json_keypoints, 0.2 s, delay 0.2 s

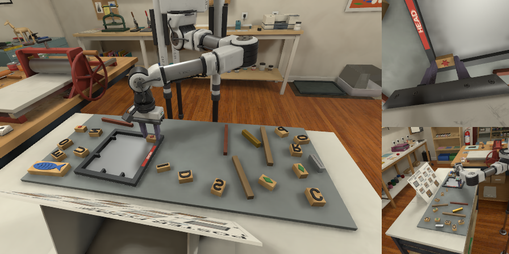R 662 -54 43, 0 -1 -100, -8 -100 1, 41. Base. Camera 1160 203 469, -79 -16 -59, -17 98 -4
{"arm": {"points": [662.3, -53.4, 163.2, 664.6, -23.7, 43.0, 659.6, -84.5, 43.4]}, "base": [0.0, 0.0, 0.000]}

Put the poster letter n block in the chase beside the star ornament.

{"arm": {"points": [662.2, -53.5, 165.2, 665.1, -16.3, 45.0, 658.8, -92.1, 45.4]}, "base": [-0.1, -0.1, 0.000]}
